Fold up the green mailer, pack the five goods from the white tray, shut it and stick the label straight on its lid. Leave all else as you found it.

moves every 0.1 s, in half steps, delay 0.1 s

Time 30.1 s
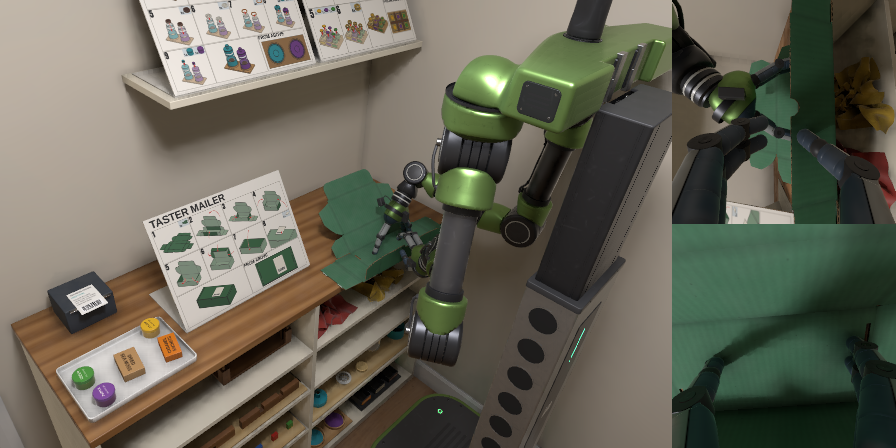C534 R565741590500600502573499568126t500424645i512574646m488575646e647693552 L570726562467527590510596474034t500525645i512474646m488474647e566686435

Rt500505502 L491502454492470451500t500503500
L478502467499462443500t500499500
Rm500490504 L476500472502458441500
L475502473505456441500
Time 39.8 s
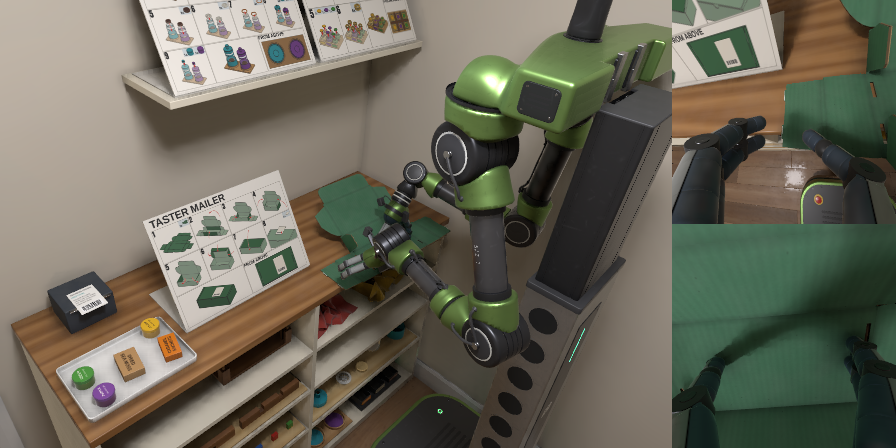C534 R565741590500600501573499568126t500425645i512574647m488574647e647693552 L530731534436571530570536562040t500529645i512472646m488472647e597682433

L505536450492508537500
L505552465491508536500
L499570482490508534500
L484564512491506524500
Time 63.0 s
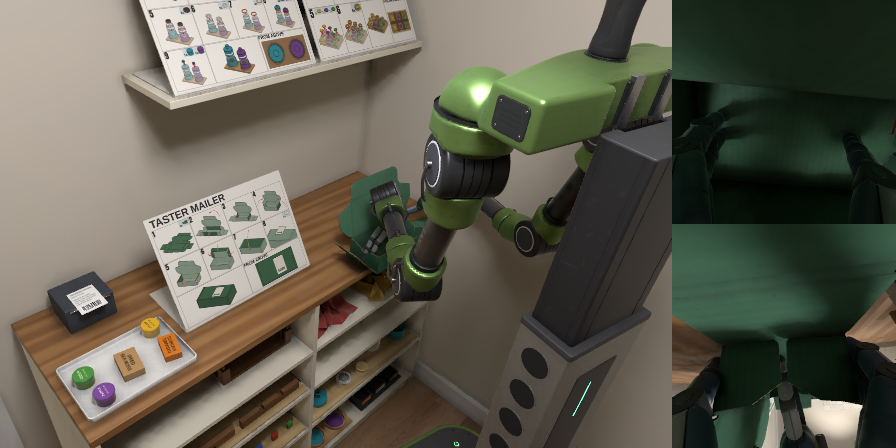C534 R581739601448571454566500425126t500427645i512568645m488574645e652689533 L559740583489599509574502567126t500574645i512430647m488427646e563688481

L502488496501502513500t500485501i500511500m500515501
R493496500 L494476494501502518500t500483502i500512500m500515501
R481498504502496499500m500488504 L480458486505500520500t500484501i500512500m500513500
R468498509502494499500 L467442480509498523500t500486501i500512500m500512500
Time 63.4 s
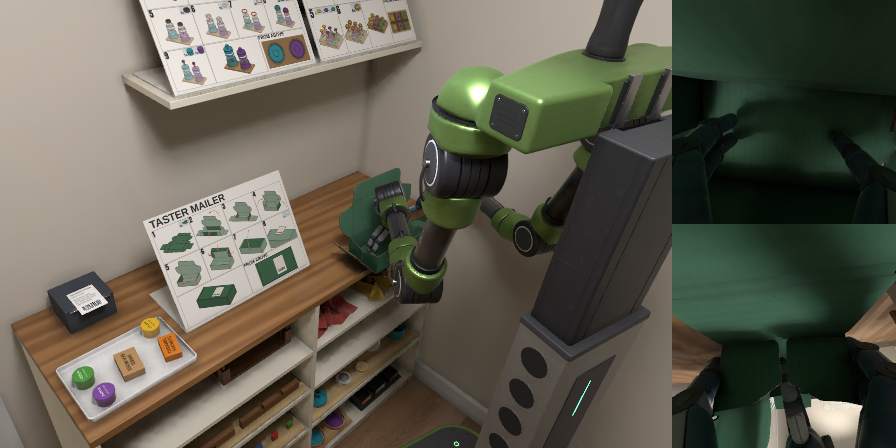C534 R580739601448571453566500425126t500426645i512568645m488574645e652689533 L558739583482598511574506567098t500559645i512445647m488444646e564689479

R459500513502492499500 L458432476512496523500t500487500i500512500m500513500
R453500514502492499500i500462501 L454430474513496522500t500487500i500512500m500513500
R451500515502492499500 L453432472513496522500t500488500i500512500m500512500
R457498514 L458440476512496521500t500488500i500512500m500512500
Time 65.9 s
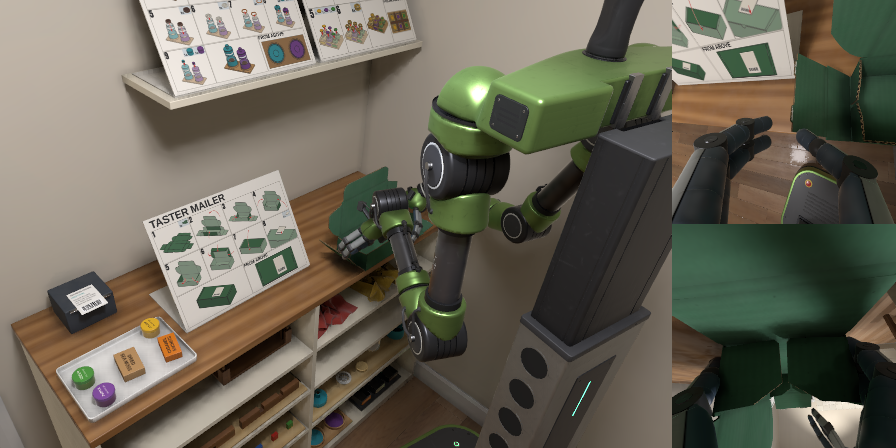C534 R569739605451572450571500429126t500428645i512568645m488575645e645685543 L526716535439579509563541566026t500522645i512479647m488479647e571692437

Rm500490504 L491590468509514532500
L491590485516516530500
L477572516520518525500
L470544543524516516500
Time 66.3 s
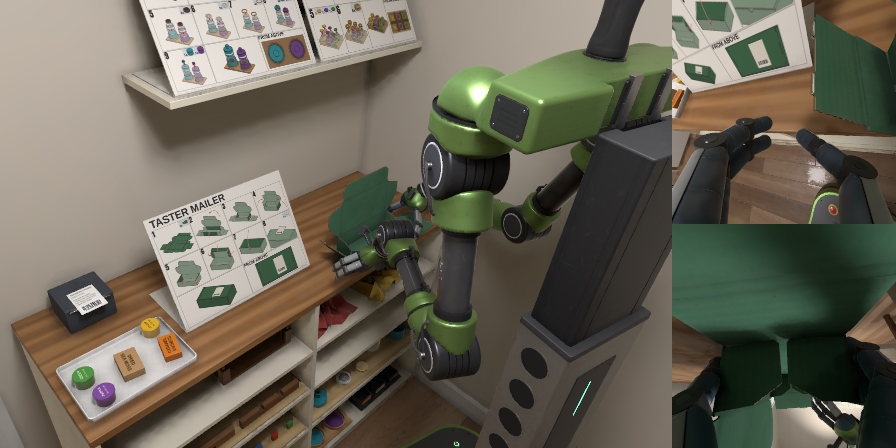C534 R569739605451572451571500429126t500428645i512568645m488575645e645685543 L524728530428568515560549564026t500522645i512479647m488479647e572689427

L483492554529512502500
L507448551533508490500
L532424551537504480500
L551422554537502476500
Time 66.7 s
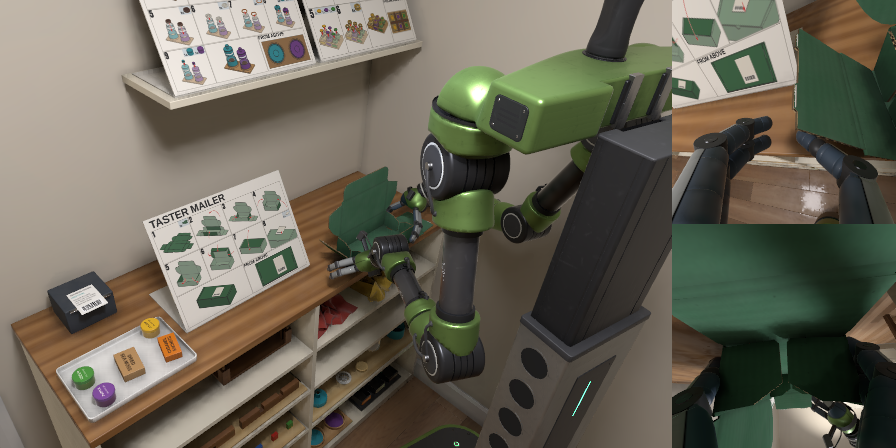C534 R569739605451572450571500429126t500428645i512568645m488575645e645685543 L521729539428562532563539567026t500522645i512479647m488479647e574689426

L563438563534502475500
L566456568532502476500
R502500499502498499500 L555472561525500476500
L540484548517500474500
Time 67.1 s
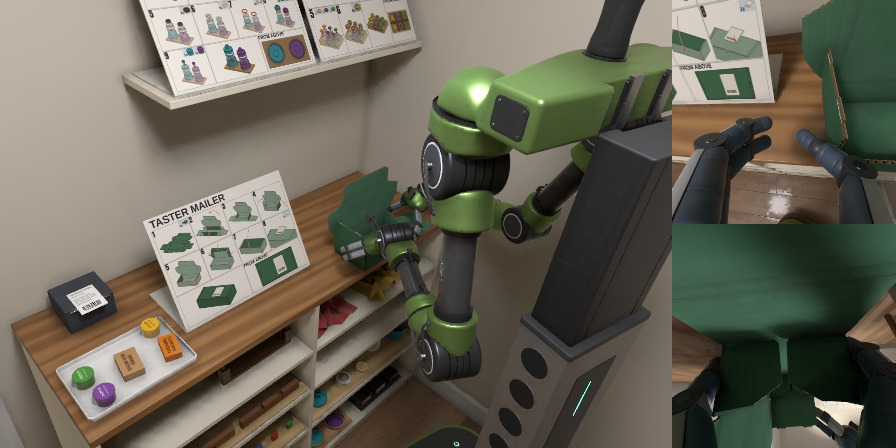C534 R569739605451572451570500429126t500428645i512568645m488575645e645685543 L531719549437564544568517572026t500522645i512479647m488479647e571690428

Rt500531506i500452500 L530488538511500472500
L523492535506500471500
L518504538497498472500
L510518545486498473500t500502501
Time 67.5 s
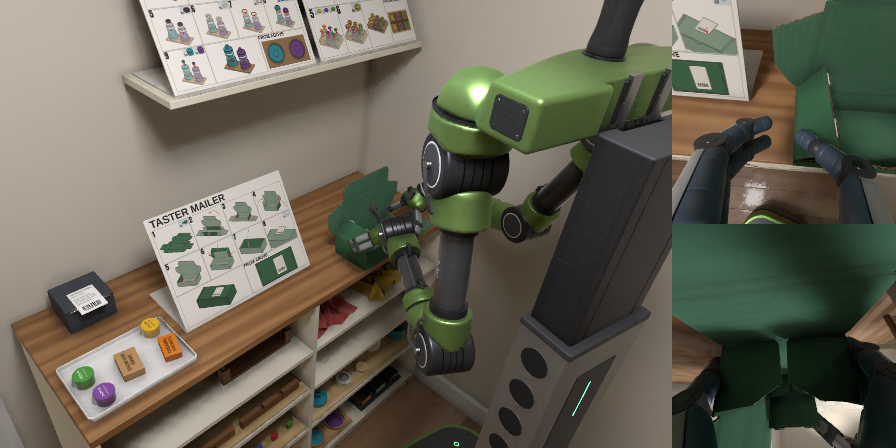C534 R569739606451572451571500429126t500427645i512568645m488575645e645685543 L536718555446569548569504572025t500521645i512479647m488479647e571691432

L498532543479500473500
L485540537476500475500t500504501
L470538527477500477500t500505501
L462534522483500482500t500506501
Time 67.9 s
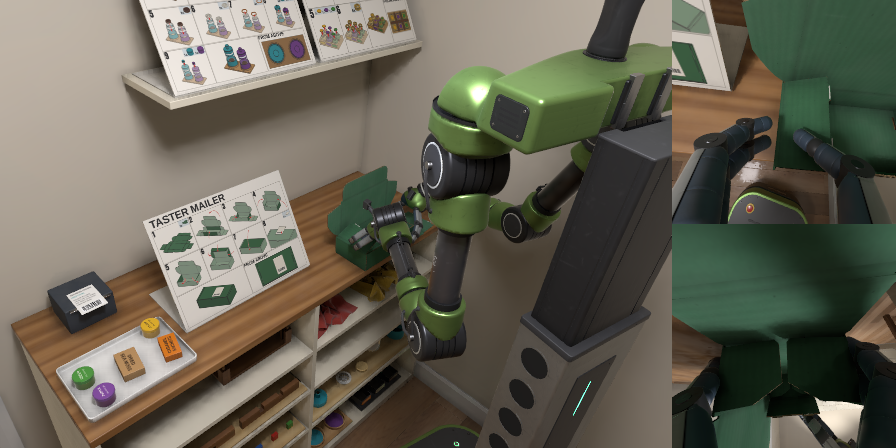C534 R570739605451572451571500429126t500427645i512568645m488575645e645685543 L536722563458582540569500573023t500519645i512479647m488479647e568693447

L461530521493500492500
L465530523503500505500t500505502
L471536526512500516500
L476542526518500522500t500502501
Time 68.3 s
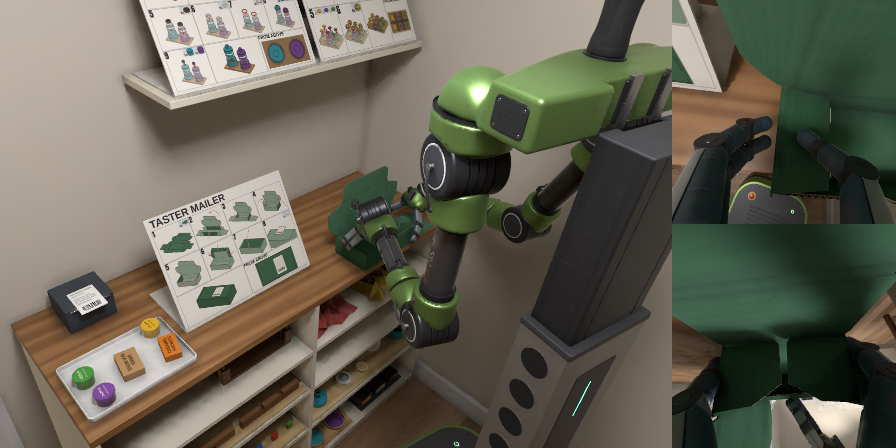C534 R570739605451572450571500429126t500427645i512568645m488576645e645685543 L531726567461584538569499572028t500524646i512479647m488479647e567693452

L477546520522500524500
L476546514522500524500t500498500
L477544512517498520500t500497500
Rt500522506i500467503m500493503 L477540509512498516500t500496500
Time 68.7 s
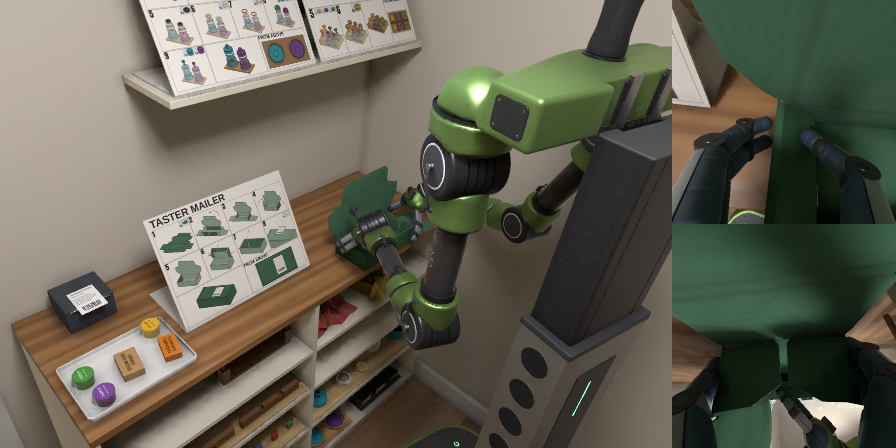C534 R569739605451572450571500429126t500427645i512568645m488576645e645685543 L527732571453576546569499572031t500527646i512479647m488479647e567693450

Rt500506502i500490502m500498501 L482528506t500495499
Rt500499500i500501500m500501500 L489516502504500507500t500494499
Rt500498500i500502500m500502500
Lt500495499
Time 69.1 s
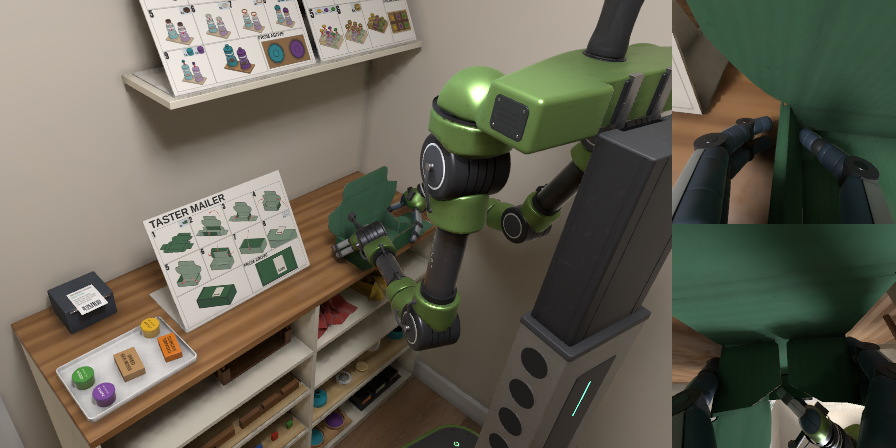C534 R569739605451572450571500429126t500425644i512569645m488577644e645685543 L525737573448570549569500573028t500525646i512479647m488479647e567693450

R501498497500500500500 Lt500496499
Rm500498501 L501500497500500500500
Rt500502501 Lt500492497i500505498m500505498
Lt500484494i500514496m500513496
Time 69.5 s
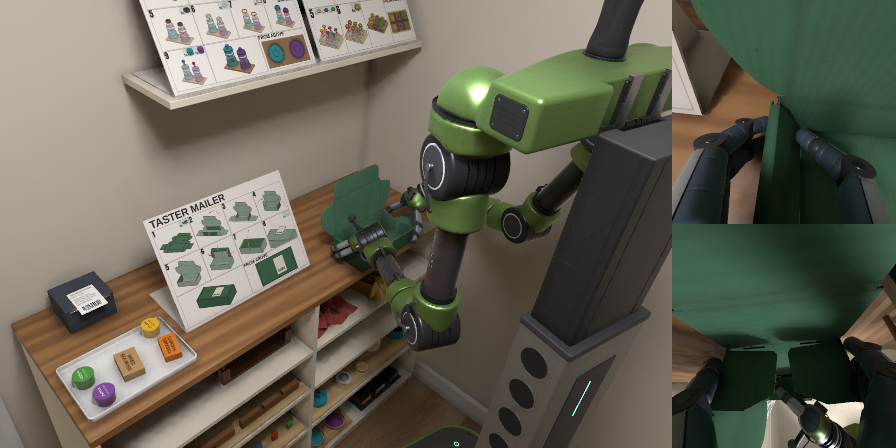C534 R569739605451572451571500430126t500423644i512571645m488580644e645685543 L524737573447569550569500573026t500521646i512478647m488479647e567693450

Rm500497501 Lt500475489i500521492m500521492
Rt500503501m500497502 Lt500478489i500522491m500522491
Rm500496502 Lt500484492i500521491m500522491
Rt500507503i500492503m500495502 Lt500488495i500520492m500520492
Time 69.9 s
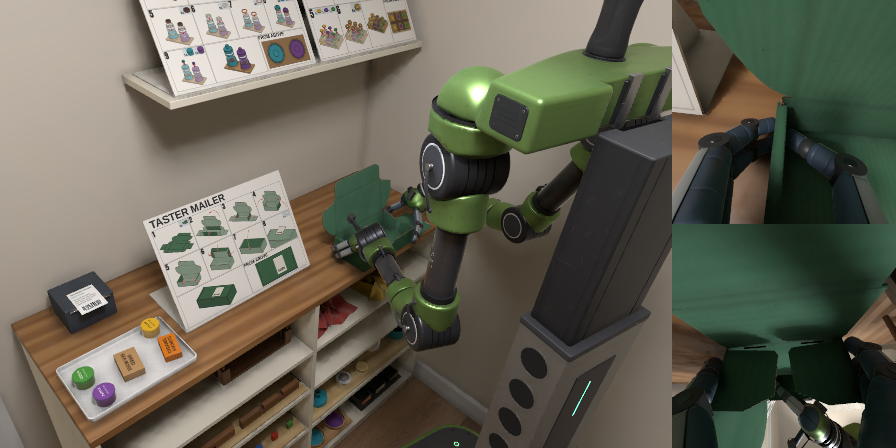C534 R570739605451572451571500430126t500424644i512571645m488581643e646685543 L524737572447569549569500573004t500507640i512486645m488486645e567693450

Rt500510504i500489504m500491504 Li500519492
Rt500512505i500487504m500490504
Rt500512504
Rt500512504i500486503
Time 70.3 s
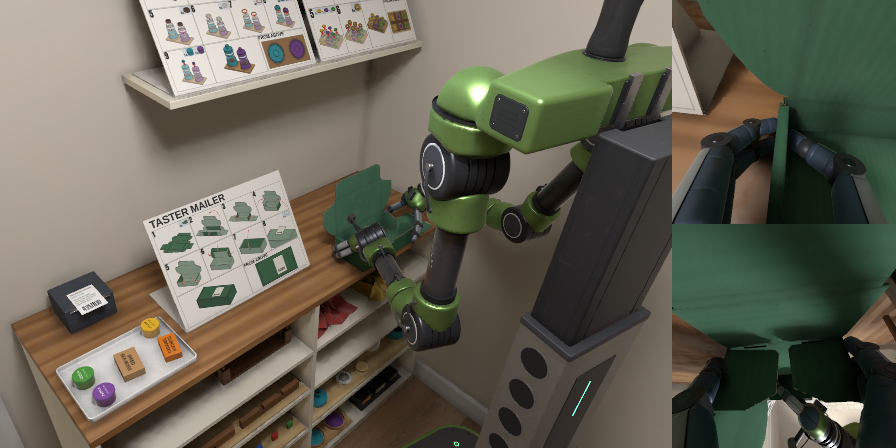C534 R570739606451572451571500430126t500426645i512570646m488578644e646685543 L524737572447569549568500573004t500507641i512487645m488487645e567693450

Ri500485503
Rt500509503i500488503m500496502
Rt500505502i500491503m500499501
Rt500503501i500492502m500501500
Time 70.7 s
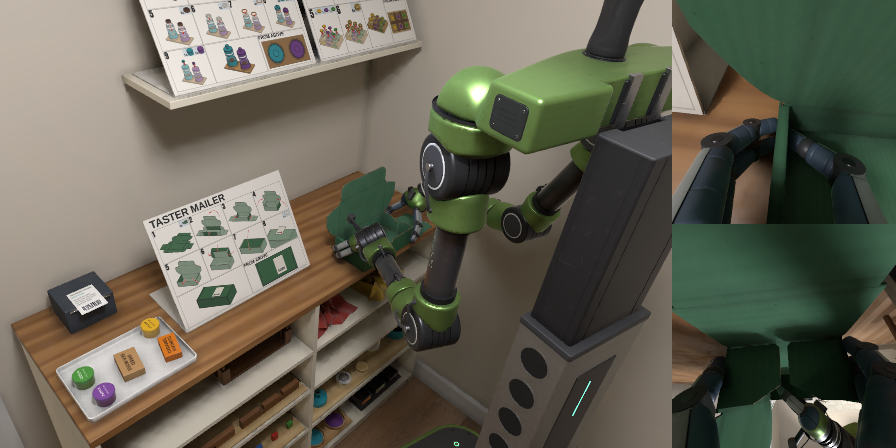C534 R570739606451572451571500429126t500428646i512570646m488576645e646685543 L524737572447569549568500573004t500507641i512487645m488487645e567693450

Rt500502501i500493502m500501500
Rt500505502i500489503m500498501
Rm500497501
Ri500490502 L504496500508500505500t500493497i500513494m500514494
Rt500507502i500490502 L504496500519500512500t500497499i500511496m500511495
Rt500508503i500489503m500497501 L505500501528500520500t500499501i500509497m500509497
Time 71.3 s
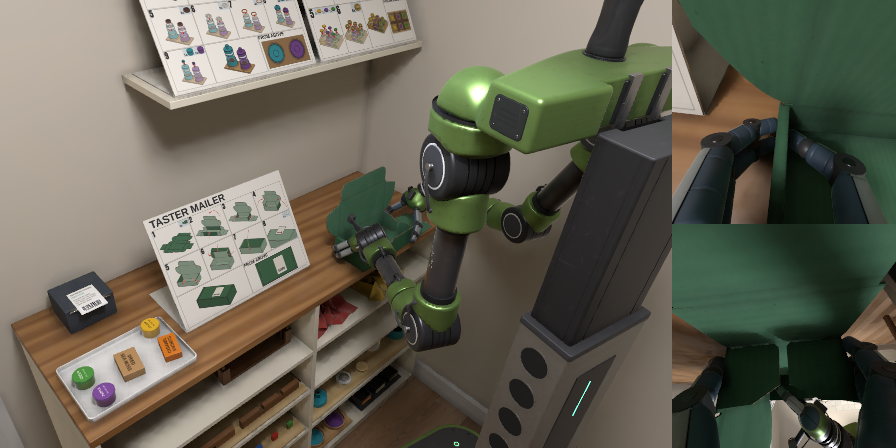C534 R570739606451572451571500429126t500427646i512569646m488576645e646685543 L524737572446568550568500573004t500508642i512487645m488487645e567693449

Rt500509503 L504504502531500526500t500501501m500508497
Rt500508503 L501510502526500524500t500501501i500508497m500509497
Rt500506502i500491502m500499500 L500514500516500516500t500502501i500507497
Rt500504502i500493502m500501500 L500518500m500508497
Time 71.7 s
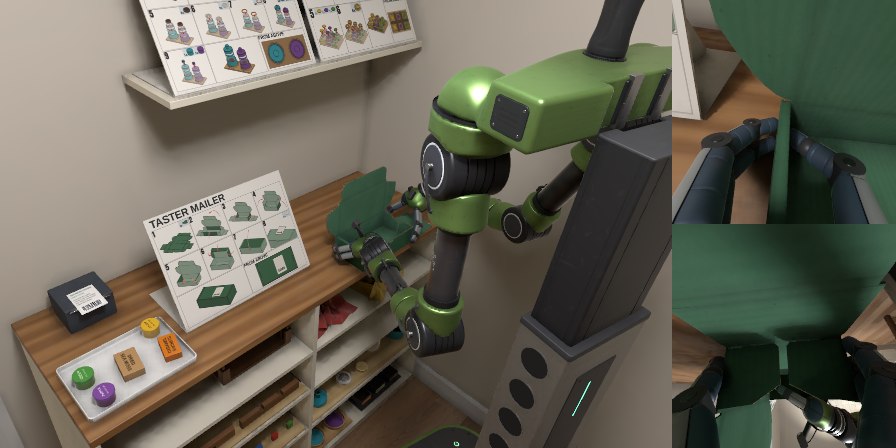C534 R570739606451572451570500429126t500427646i512569646m488575646e646685543 L524737573439553559568497573006t500510643i512487645m488486645e569693445

Rt500503501i500494501m500503499 Lt500498499i500503499m500504499
Rt500502501 Lt500497498
Rt500504501m500499500 Lt500495498i500504499m500505499
R495500496t500508503i500491503m500495502 Lm500505499
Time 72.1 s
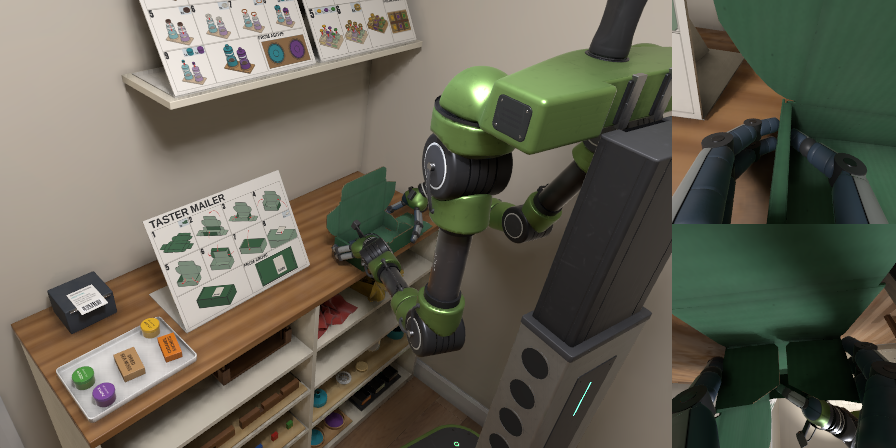C534 R570739606451572451570500429126t500426645i512568646m488577645e646685543 L523738573439554558568498574006t500510643i512487645m488487645e568693446

Rt500510503i500490502m500494502 Lt500496499i500504499
hold
Rt500506502i500492502m500499500
Rt500503501i500494501m500502499
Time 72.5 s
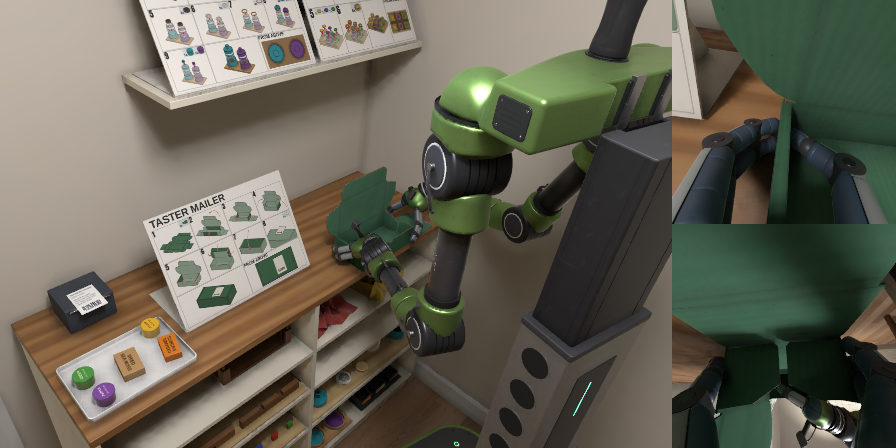C534 R570739606451572451570500429126t500427646i512568646m488573646e645685543 L523738573439554558568498574006t500510643i512487645m488487645e568693446

Rt500508503i500490503m500499501 L505510501t500498499i500502499m500503499
Rt500517505i500483504m500491504 L504500500507504508500t500499500i500501500m500501500
Rt500527506i500475504m500482505 L503488498506504506500t500501500i500499500m500499500
L502478496505504504500t500503500i500497500m500497500
Rt500527504i500473503m500484504 L505466492502502499500t500504500i500496500m500496500
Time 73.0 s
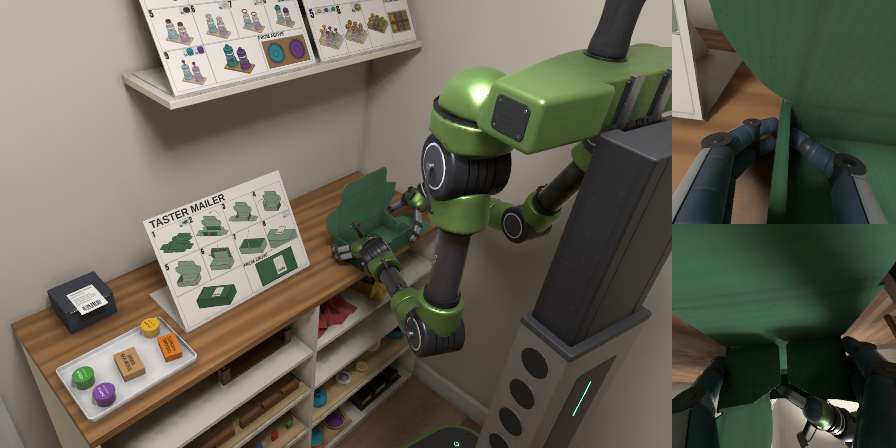C534 R570739606451572451571500429123t500429646i512568646m488571647e645685543 L523737573439554558568498573008t500511644i512486646m488485646e569693445

Rt500527504i500472503m500487504 L511454487492502491500t500508501i500494500m500494500
L516452484482500481500t500517501i500483500m500484500
L518452480474500476500t500525502i500477501m500477501
L518452480470500473500t500529501i500472501m500473501
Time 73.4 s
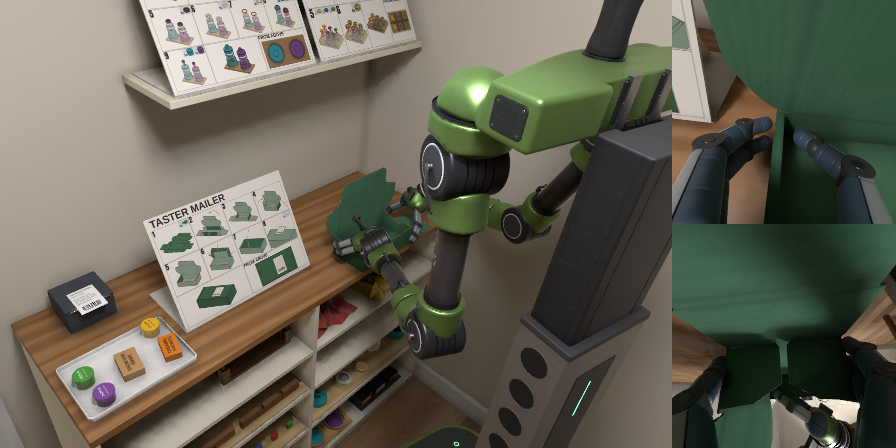C534 R569739605451572450571500429122t500430646i512568646m488571647e645685543 L525731571444561556569497572030t500522645i512476646m488475646e569693444

L518452480469500474500t500530500i500472500m500472500
R498498492 L519456482470500476500t500529500i500473500m500472500
R496498477 L523466484473500479500m500481500
R493500457m500485504 L530478487477500481500
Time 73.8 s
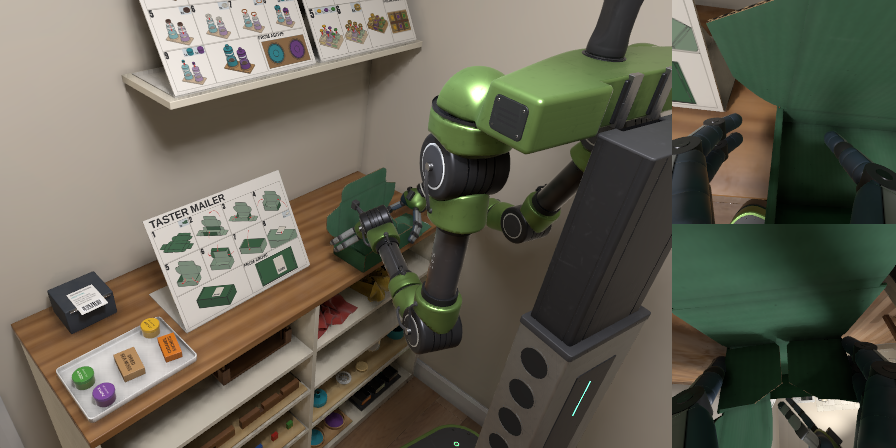C534 R569739605451572450571500430122t500431646i512568646m488571647e645685543 L528724568454577544569500572098t500558646i512443647m488442647e568693448

R492500447 L533484490479500484500m500497499
R491500442500502500500 L534486491480500486500
R490498443 L535488493481500488500
R489498442500502500500 L534488494483502487500
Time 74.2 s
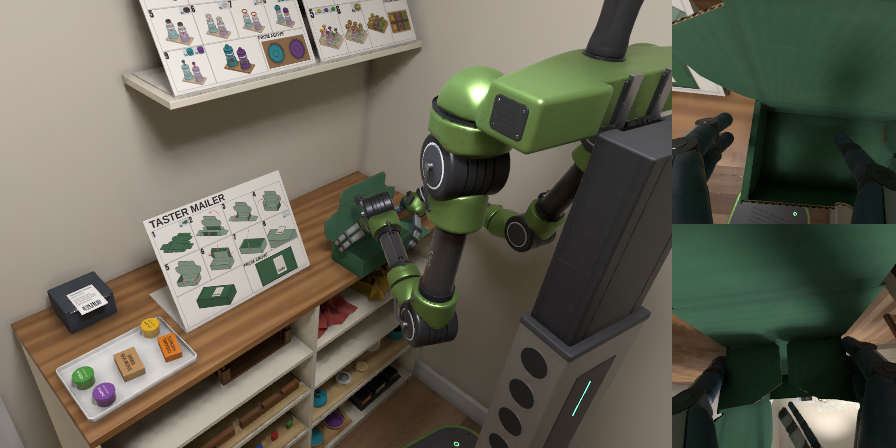C534 R568739596451572451570500429121t500430646i512568646m488570647e648688535 L534721566461586534569503572111t500564646i512437647m488437647e566693453

R489500442 L534488494483502487500
R490500448500502500500 L529498494483502487500
R495498464 L520524495486500488500
L510552497488500488500
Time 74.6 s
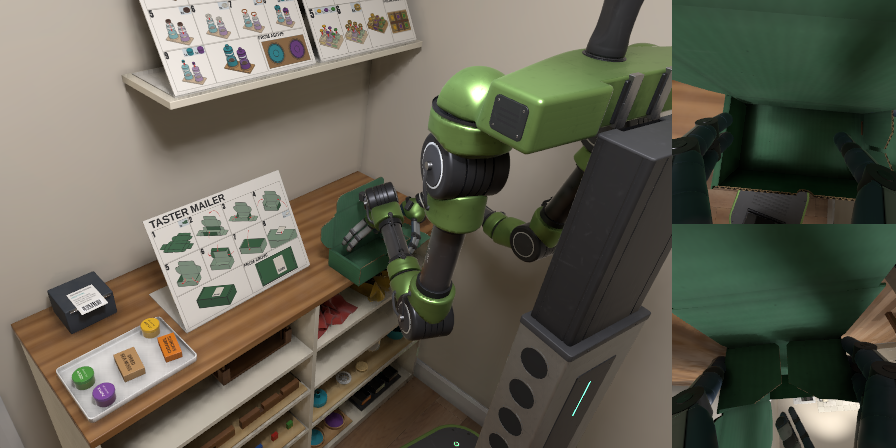C534 R566739588451572451570499428121t500430646i512568646m488570647e649690530 L539721565467591527570504571111t500564646i512437647m488436647e565693457

L503570498491500489500
L500572500492500491500
L500562500
R501500497 L502550499
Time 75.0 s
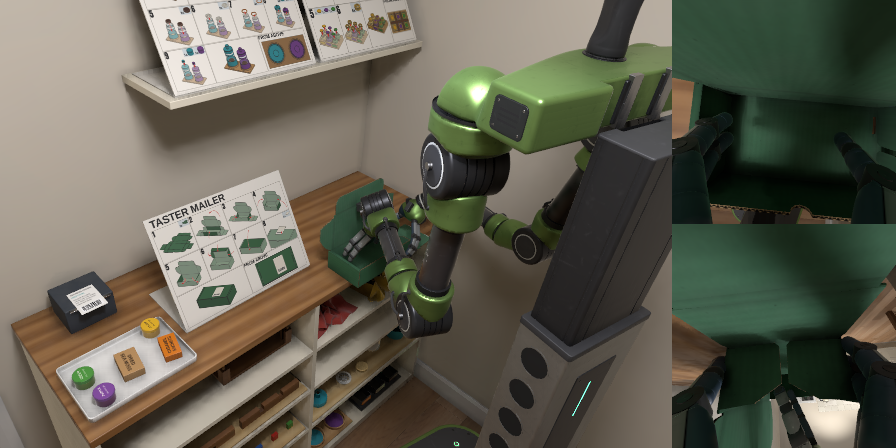C534 R566739587450572451570499428121t500430646i512568646m488570647e650690528 L540731565473594522570504571111t500564646i512437647m488436647e565693458

L501542497
L502536496
L501532497
L501528497
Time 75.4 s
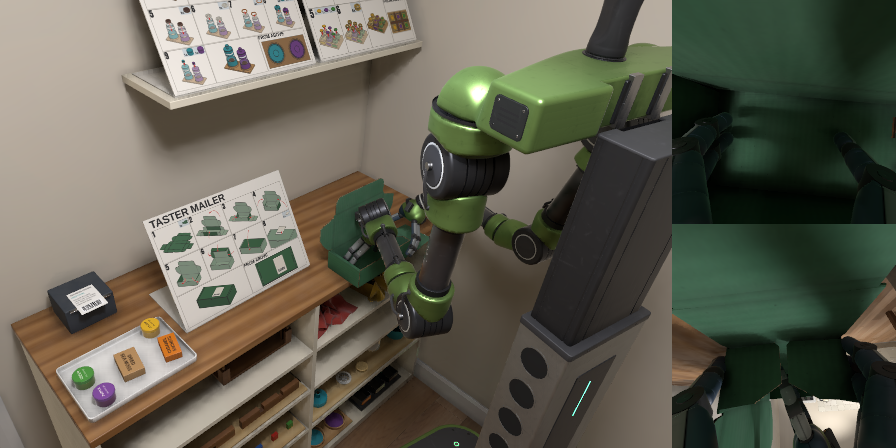C534 R566739587450572451570499428121t500430646i512568646m488570647e650690528 L540738565473594521570504571111t500564646i512437647m488436647e565693458

L501526497
Rt500515504i500483503m500492503 L501526497t500501500
R500498500t500503501i500497501m500499501
R501498502t500499500i500502500m500501500
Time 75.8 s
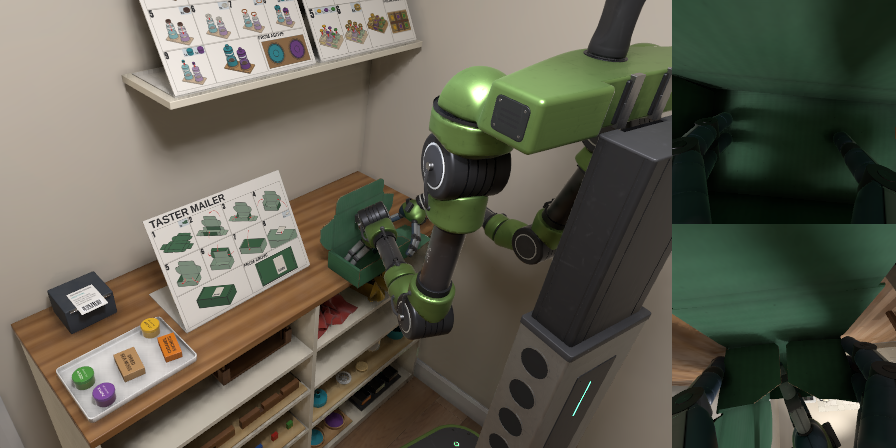C534 R566739587450572451570499428122t500429646i512568646m488570647e650690528 L540740566474594523570503571111t500564646i512437647m488435646e565693458

Rt500498500i500503500m500502500 Lm500501501
Rt500498501i500504500m500503500 Lt500503500
R502498503t500495499i500508499m500506498
R505496509503500498500t500490495i500510496m500510494 Lt500503499m500502502
R511490522513498495500m500509494 Lt500504499
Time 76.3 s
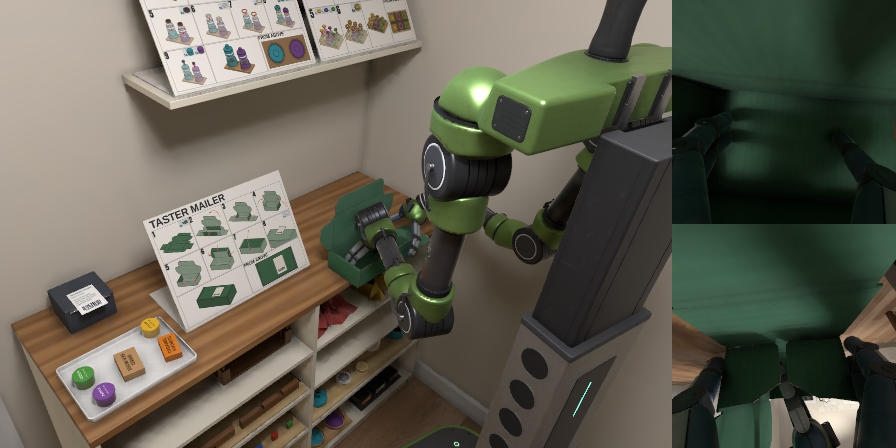C534 R566739587450572451570500428126t500424645i512575646m488576646e650690528 L540740566474594523571503571110t500563646i512437647m488435646e565693458

R520470534521496492500t500502501i500498501m500497501
R537438543529498494500i500495503m500493504
R549408548531500498500t500507504 Lt500505499
R558388547533502501500 Lm500503502
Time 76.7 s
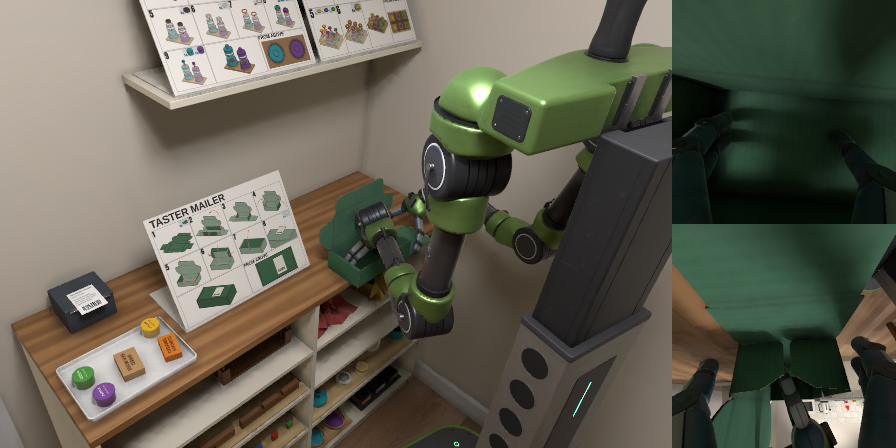C534 R569735592453578458571504429126t500421643i512577645m488578644e650690528 L540740566473594522570503571111t500564646i512437647m488435646e565693458

R559398541536496497500t500505501i500495501m500497501
R555436526547480489500t500512500i500488500m500489500
R548478511554466477500t500512500i500488500m500487500 Lt500504499m500503501
R542504501562456470500t500511500i500489500m500488500
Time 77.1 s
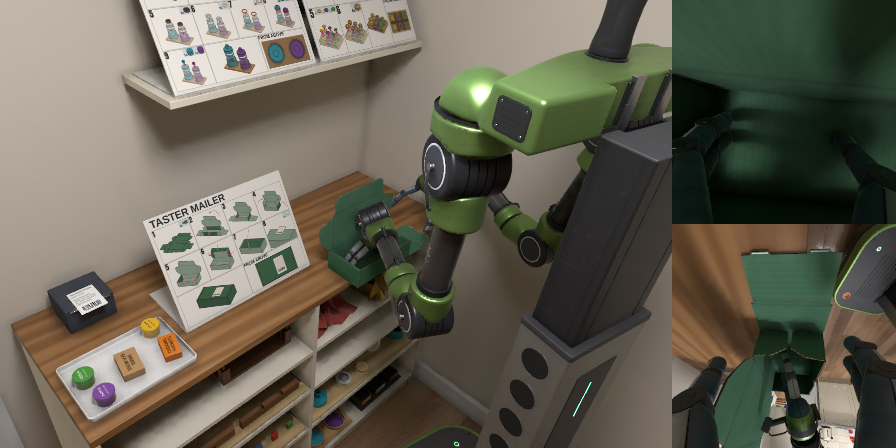C534 R580719599457587476574519436118t500432646i512567647m488568647e654691525 L540740566473594522570504571112t500565645i512437647m488435647e565693458

R540512497563452469500t500511500i500489500m500488500
R540514497564450467500t500512500i500488500m500488500
R540516497564448467500t500511500i500489500m500488500 L500526496m500503501
R538516498562446468500t500511500i500489500m500488500 Lt500503500
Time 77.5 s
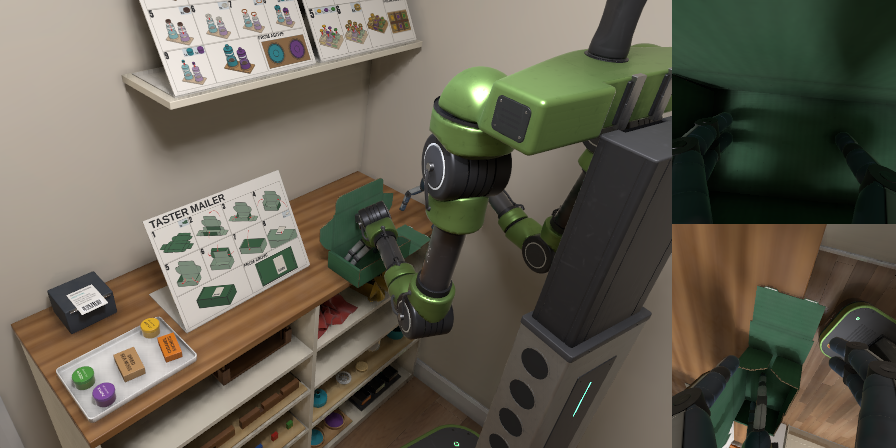C534 R587721599476597501591522466090t500445646i512553647m488553647e656692518 L540740566473594522570504571113t500566645i512437647m488436647e565693458

R537514499562444468500t500512500i500488500m500488500
R536514497561444469500t500512500i500488500m500488500
R536512497561442469500t500512500i500488500m500488500 Lm500504502
R536512497558442468500t500511500i500489500m500489500
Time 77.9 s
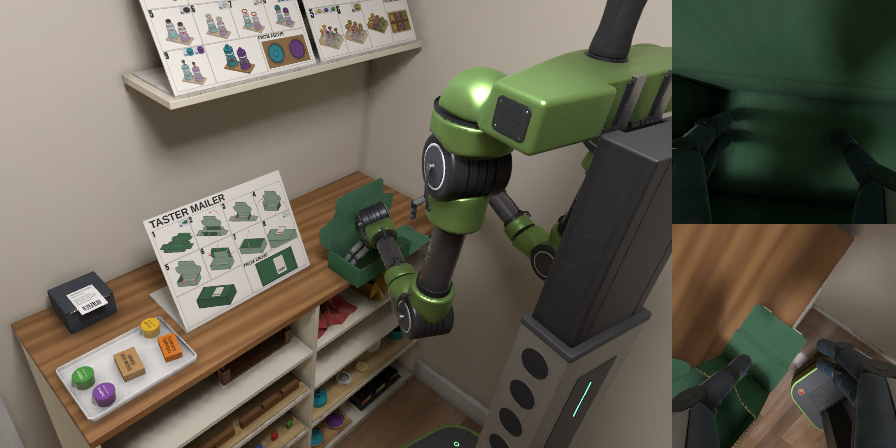C534 R593723599488596526599513498067t500457646i512542647m488541647e659693513 L540740566473594522570503571113t500566645i512437647m488435646e565693458

R534512498558440468500t500505499i500496499m500496499
R533510497556440469500t500502500i500498500m500499500 Lt500502500
R532510495554438470500t500505499i500496499m500497499
R530510496554436470500t500513497i500490498m500490498
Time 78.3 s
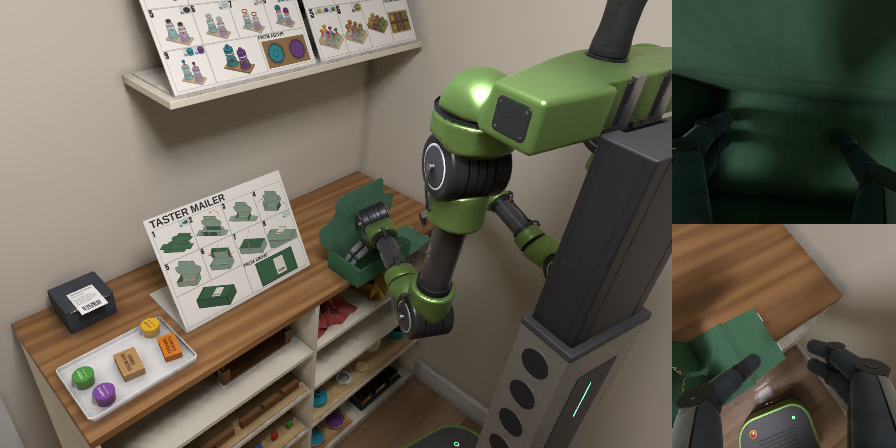C534 R599725599491585552595491531050t500466645i512533646m488533646e665693504 L540740566473594522570504571113t500566646i512437647m488436647e565693458

R529512494553436471500t500502500i500499500m500499500
R529510494553434471500i500500501m500500501
R525508495545442473500 Lt500502499
R514506496531460482500 Lm500505501
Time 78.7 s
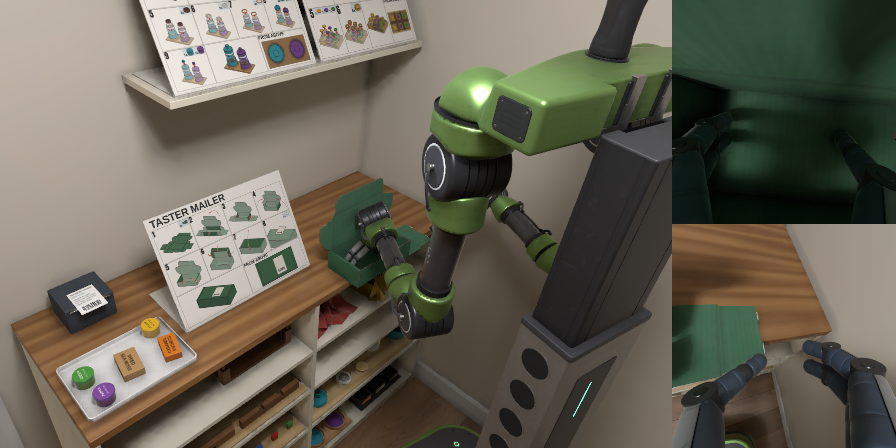C534 R605726599479566572572460557043t500470645i512530646m488530646e670691493 L540740566473594522570503571112t500566646i512437647m488435647e565693458

hold
R500502500
hold
Lt500501500
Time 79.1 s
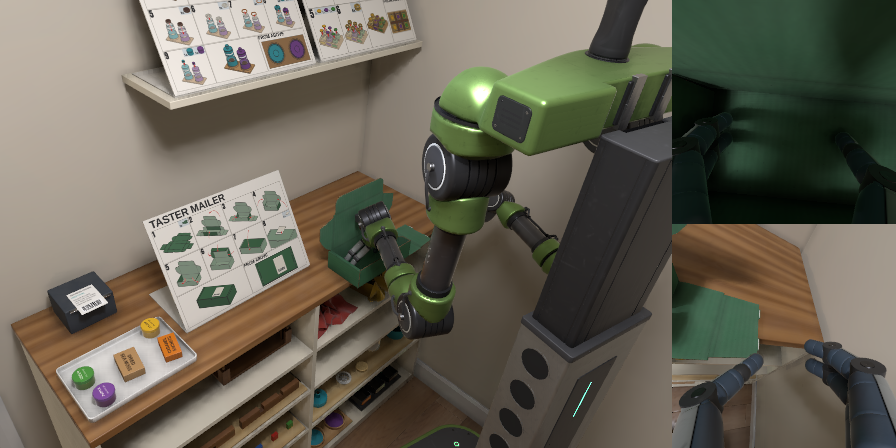C534 R606726598473560575561450561044t500469645i512530647m488530647e671691491 L540740566473594522570504571113t500566645i512437647m488436646e565693458

R498504501 Lm500505502
R497528502503500498500
R494558501509498495500
R491584501512498493500
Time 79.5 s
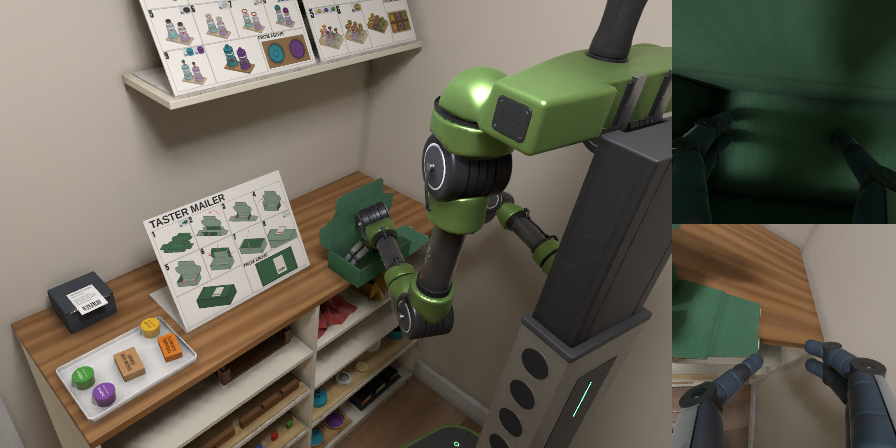C534 R606728598474559576561449561044t500469645i512530647m488530647e671691491 L540740566473594522570504571113t500566645i512437647m488435646e565693458

R488596500514498492500t500502500i500498500m500498500 Lt500500501
R482576506510498494500t500504499i500496499m500497499
R474546515t500501500i500498500m500498500
R467520527t500505499i500496499m500496499 Lm500506502
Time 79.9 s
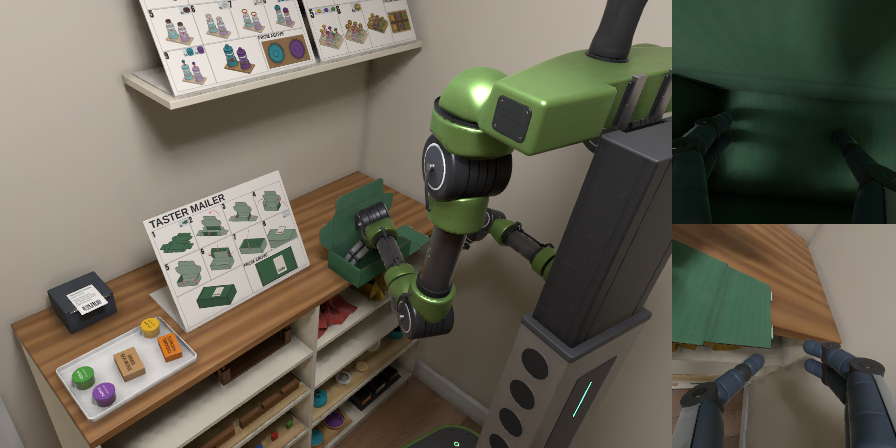C534 R604741599475555580558443558040t500471645i512528646m488529646e672691491 L540740566473594522570503571112t500565646i512437647m488435646e565693458

R465506530t500500501i500500501m500500501
R472482524498500501500
R482456513494500506500 Lm500507503
R484426500485500514500t500499500i500501500
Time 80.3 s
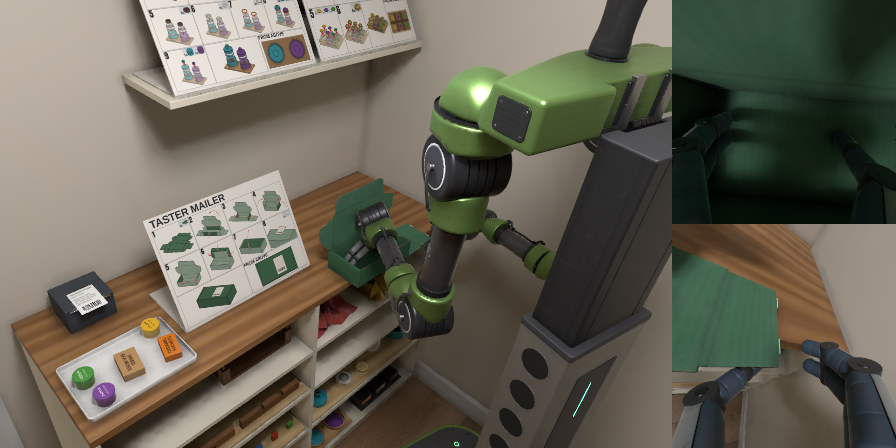C534 R599742603475555580558443558039t500471646i512528647m488528647e669692496 L540740566473594522570503571112t500565646i512437647m488435646e565693458

R482406490475502520500
R470398476467502527500
R457400463462502530500t500503500i500496500m500496500
R446424453467500531500t500505500i500494500m500494500 Lm500504502
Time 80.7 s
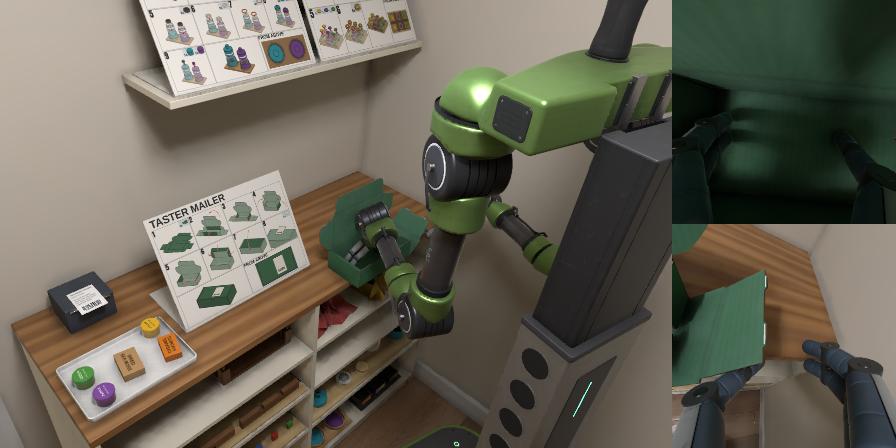C534 R595726599468563570565461565040t500471645i512528647m488528647e668692498 L540740566473594522570503571112t500565646i512437647m488435647e565693458

R440452445476498530500t500505500 Lt500497501i500502501m500504501
R436474443482498529500t500505500i500495500m500495500 Lt500493501i500505501m500505501
R436484443485498530500t500505499i500495499m500495499 Lt500489502i500508502m500508502
R441488451484498524500t500512496i500490497m500489497 Lt500490502i500507501m500508502
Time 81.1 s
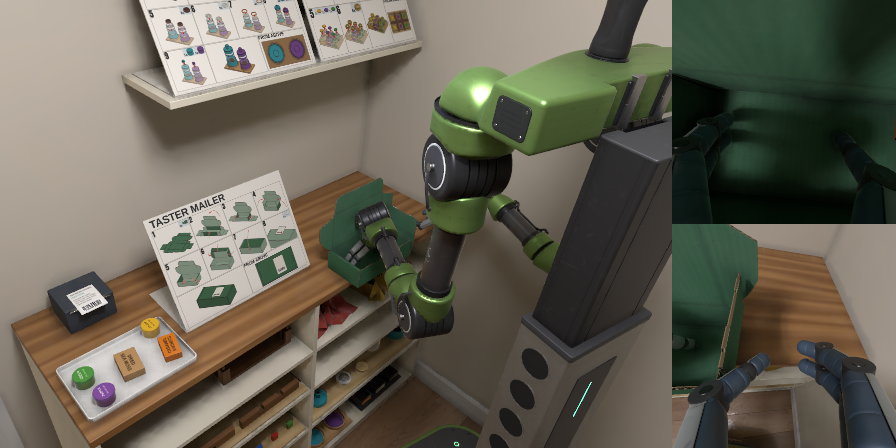C534 R586719591458565563569478569028t500477645i512522647m488522647e669692498 L540740566473594522570503571110t500564646i512439648m488434646e565693458

R451492461478500518500t500500501i500499500m500499500 Lt500492501i500502500
R459492471474500511500t500498501i500502500 Lt500495501i500498499m500507501
R462494476472500507500t500493503 Lt500497501i500496499m500506501
R458502481471500498500t500495501 Lt500498501i500496499
